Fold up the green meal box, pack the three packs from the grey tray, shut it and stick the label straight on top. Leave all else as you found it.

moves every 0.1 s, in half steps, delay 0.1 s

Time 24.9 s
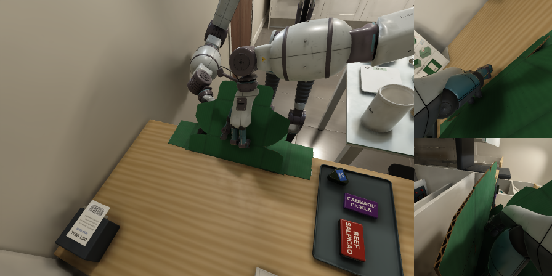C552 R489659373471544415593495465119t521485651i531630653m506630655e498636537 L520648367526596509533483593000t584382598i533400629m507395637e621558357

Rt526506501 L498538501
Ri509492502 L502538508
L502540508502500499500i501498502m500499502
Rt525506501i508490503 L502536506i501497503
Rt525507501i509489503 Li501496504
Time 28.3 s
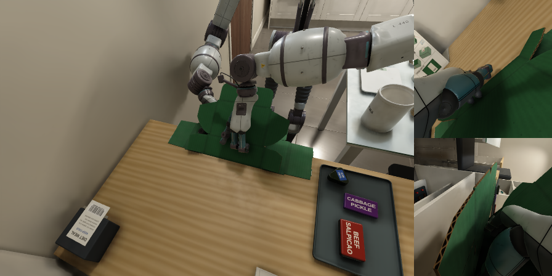C552 R489659373471544415594495465119t522486652i530629654m506631654e498636537 L519652367524597505533487594000t584382598i533401629m507396637e621561358

Lm501496506
Rt522513503 Li500501500m501496506
Li500500501
Rt522514503 Li500499501m501496506
L501514502e502500499
L499498498i500498501m501496505e503490497
Ri511482504 L501476502i500498501e507480494
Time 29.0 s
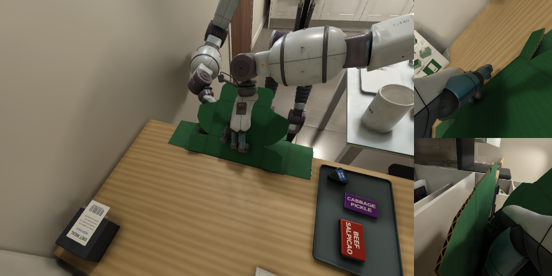C552 R489659373471544415594495465119t521486652i530629654m505631655e498636537 L519651367524597505533487593000t584382598i533402629m508393640e620560358

L504456513m500498502e510476493
Rm500500499 L512436532m499501500e512468490
Rm502499500 L517422551i500499500m499503499e510462491
L522416560m499501500e508460491
L523414562m500503497e504462493
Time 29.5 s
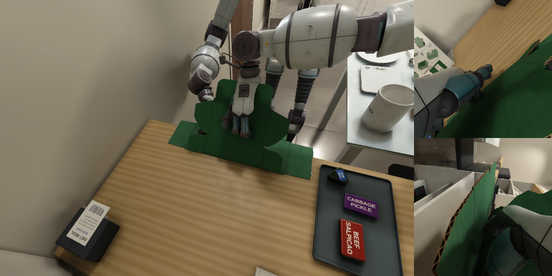C552 R489659373471544415593494465119t523486652i532629654m505631654e498636537 L523634377524597507533485593000t584382598i533400630m507391642e623552355

Ri508483504m501500500 L513410550504500499500m500504496e502460493
Rt521515503 L499404534505500503500e500456494
Rt521515503i507483504 L481400506506500505500e500452494
Rt520515503 L468404482506500507500e500454494
L452418456507500510500e503462495
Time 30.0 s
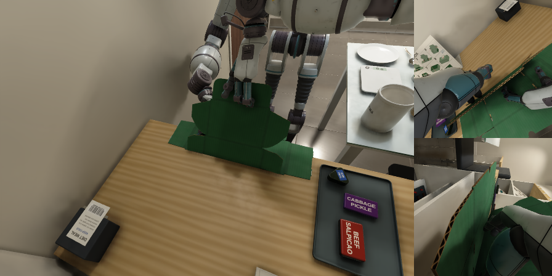C552 R489659373470544415593494465119t522486652i532629654m506630654e498636537 L522608383520598509534484593000t584382598i533399630m507395638e624540354

L440436432508500512500e503472497
Rt520514503i507482504 L436456419507500510500e500484500
L440470416505500511500e496492499
Ri506483504 L443482419505500509500e494496500
Ri506483504 L445490420503498510500e490500501
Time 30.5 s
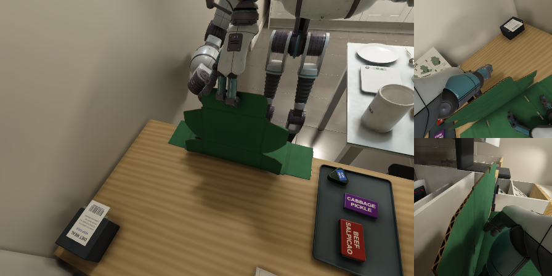C552 R489659373471544415593494465119t521486652i530629654m506630654e498636537 L508596366511598514536483592000t584382598i533399630m507395638e623535353

L452478431503498510500
L463462444500500508500
L478448469
L491448490501500502500
L498464501
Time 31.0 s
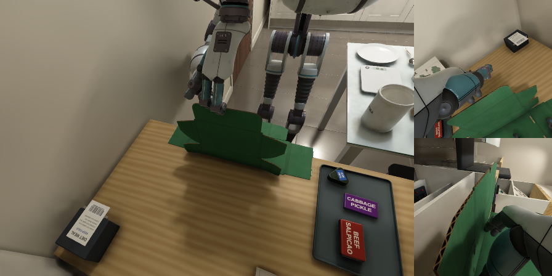C552 R489659373471544415593495465119t521486652i530629654m506630654e498636537 L501585356506599515536483592000t584382598i533399630m507395638e621531354

L498486499
hold
hold
Ri507483504
hold
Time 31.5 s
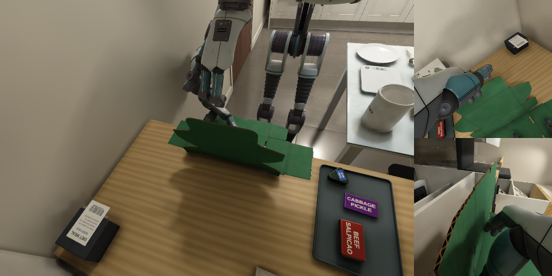C552 R489659373471544415593495465119t521486652i530629654m506630654e498636537 L501582357506599516536483592000t584382598i533399630m507395638e621530354

hold
L496508493
L493510492
L493512492
hold
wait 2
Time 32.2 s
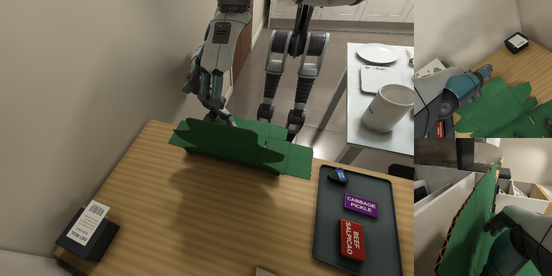C552 R489659373471544415593495465119t521486652i530629654m506630654e498636537 L501583356506599516536483592000t584382598i533399630m507395638e621531354

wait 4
Rt521513503
hold
Rt521512503
Rt520512503
Ri508483504 Li500500501
Rt520511503 Lt509513508i500497509m500498501
Lt513548531i499486520m500493506
Lt491585550i498472521m499487512
Lt444608546i497476513m499480514
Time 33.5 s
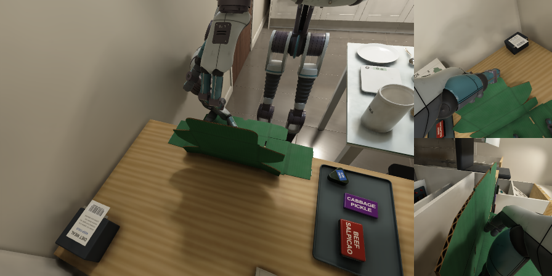C552 R489659373471544415593494465119t520486652i529629654m506630654e498636537 L501583356506599516536483592018t596424627i532383650m507388644e621531354

Lt428589525i498491504m499487509
Rt521511503 Lt449551506i499502502
Lt474522496i500499500m500495501
Lt492508497m500495501
L496504495500500500500t494499500i500502501m500504501
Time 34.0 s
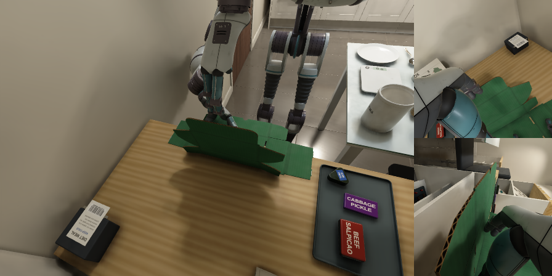C552 R489659373471544415593494465119t520486652i529629654m506630654e498636537 L501583356506599516536483592119t524512653i530372654m506371654e621531354

R498520501t522511503 L513504502497502503500t497494501i500505501m500510501e524494495
R501504504506500500500 L539502511494506508500t498490501i500508500m500513500
R501492502512498499500i508484504 L576498523489510514500t499489500i500510500m500511500
R504486501519498494500i506487503 L606494535485516519500t500489500i500510500m500511500
R502486493532500488500t515507501i504491502 L626502546480518525500t500490500i500510500m500511500e662518498
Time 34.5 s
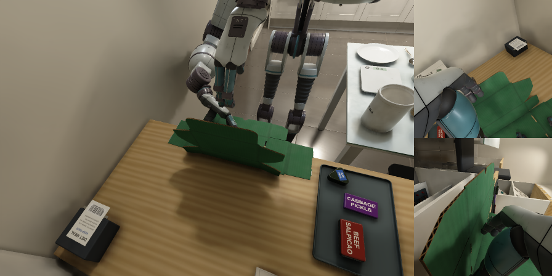C552 R489657373472550418594496466111t532492654i536615657m506630654e495634536 L513582360498600507543494590093t521499653i530384655m506387654e639531351

R504492484542502481500t508504500i500496500 L630518553479520527500t500489500i500511500m500511500e672530510
R498494478552502478500t504501500i497510498 L609554559479522527500t500489500i500510500m500511500e654554519
R495500476556502477500t498498499i495517496 L581592562479522527500t500490500i500510500m500505500e625586528
R493500475558502477500t494496499i494516496 L543624560480520525500t500497500i500504500m500504500e586608531
R491498476558502477500t488494498i495509497 L516634556484518524500t500497500i500504500m500502500e553616532
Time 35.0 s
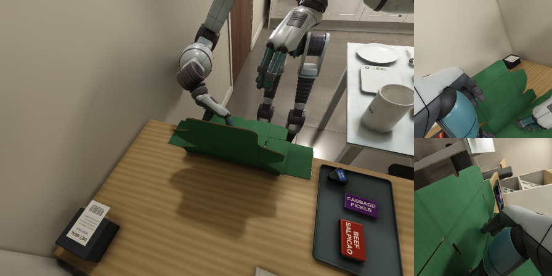C552 R489655370482582445593496463115t536493654i533626655m506631654e483631515 L537596373474596489556524579065t521485653i530399655m506400655e672547356

R491498478554502478500t487494498 L501640554485516521500t500498500i500503500e536618535
R494504481551502481500t490496499 L501644552485516521500e531622541
R497510484536500487500 L501640552483516522500t500501500i500501500e531618549
R500526494521500492500 L503642551483516522500t500499500i500501500e531614555
R502540501t499500500 L503640553485514521500e528610560
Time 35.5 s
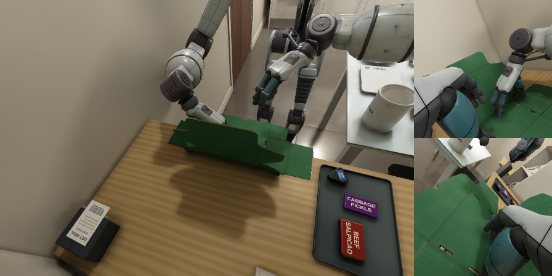C552 R488657367494597477592497461119t522486652i530630653m506631654e477625494 L536628385456588480560545566062t522484653i530402655m506402655e680574366

R501538502 L503638551485514519500e524602562
R499532502 L501628539488512516500e514586554
L499616523e504568543
R496528501501500498500i501499501 L496596507499504504500e498550530
Rt503502501i502499501 L496578499e496536520
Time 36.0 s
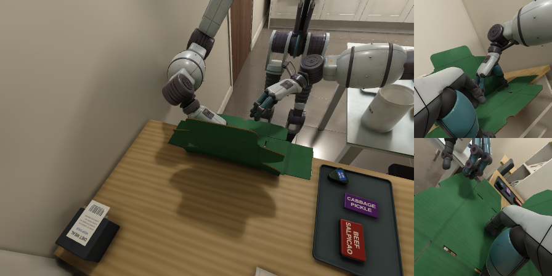C552 R488659367493597478592498460119t519485651i528630653m506631654e478625494 L536656394445581477560557557060t522483653i530402655m506402655e683593378

L499550496500500500500e495522512
Rt504502501i502499500
Rm500499501 L497502497
Rt505502501i503500500
hold
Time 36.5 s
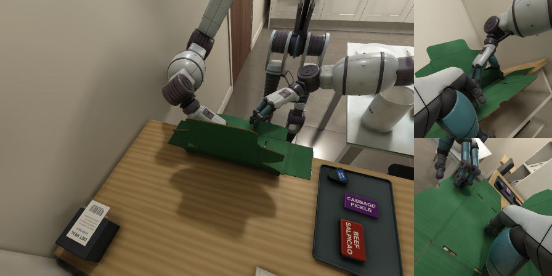C552 R489659367493597478592498460119t519485651i529628654m506630655e478625494 L537662394445580477560557557060t522483653i530402655m506402655e682596379

Rt506503501
hold
Rt506504502i503501500 L498498499
Rt507504502 L498496499
Rt507505502i503501500m499499500
Ri503501500
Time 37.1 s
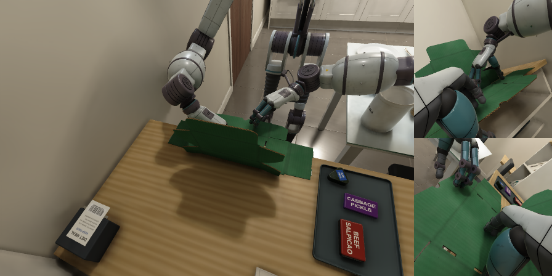C552 R488659367492597478592498460119t520485651i530630654m506631655e478625494 L537662394445581477560557557060t522483653i530402655m506402655e682596379

Rt507505502
Rt507505502
Rt508505502
Ri503500500 L492500481
L485496463
L483480457499494498500e489484484
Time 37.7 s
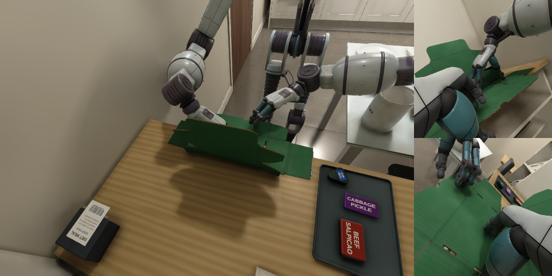C552 R488659367492597478592498460119t520486652i530630653m505631654e478625494 L536661391445580477560557557060t522483653i530402655m506402655e682595378

Rt508505502i503500500m500498501 L488460466501486498500e483486484
Rt508505502 L493446475501476496500e478494488
Rt508505502i502500500 L493442475501468496500t499498500e469506495
L491442469500464494500t499495500e459512495
L489446462500462494500e452514493
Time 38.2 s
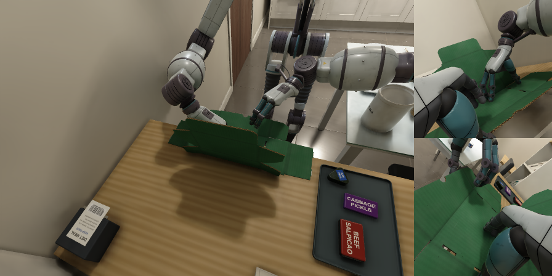C552 R488659367492597477592498460119t521486652i530630654m505630655e478625494 L534649384453582468548555568065t522488654i530402655m506402655e676594376

L486454454500464494500t499492499e448514493
Rm501499500 L483460449497468497500t499491499e450510494
L481470443494472500500t499491499e457508494
Rt508506502 L478480440492478500500t499491500e462506497
L477494436490480503500e466508498
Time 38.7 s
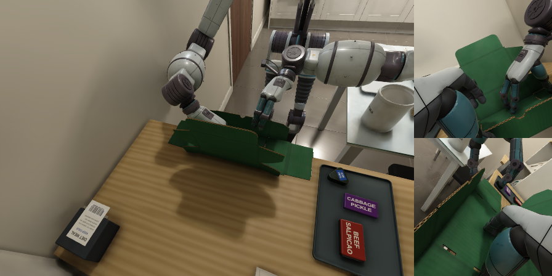C552 R488659367492597478592498460119t521486652i530630654m505630655e478625494 L531640372464582456531555577061t521484653i530402655m506402655e666597375

L477504436490482503500e469510501
L480514446490486503500t499493499e473512502
L483520457492490502500t499493499e480512504
L490526472e487510504
Rm501499500 L493528483
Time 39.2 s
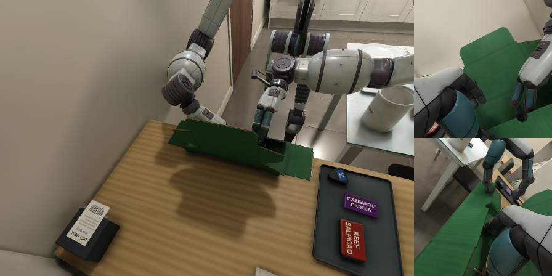C552 R488659367492597478592498460119t521485652i530630654m506630655e478625494 L527643360467578447521561577057t521479653i530402655m506402655e660599375

Ri501500500 L495532491t500497500
L495534491t500499500
Rt509507502 L497532488t501502501
Lt501506501
L496524487t501509502
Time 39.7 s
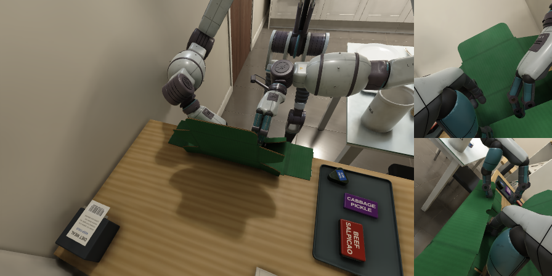C552 R488659367492597477592499460119t520486651i529630653m506630654e478625494 L527646360467579448521560577050t521472652i530402655m506402655e659600376

Ri503500500 Lt501511502
Rt510508503m501499500 Lt501513502
Rt511508503 Lt501515502
Lt501517502
R498528501t511508502 Lt501519502
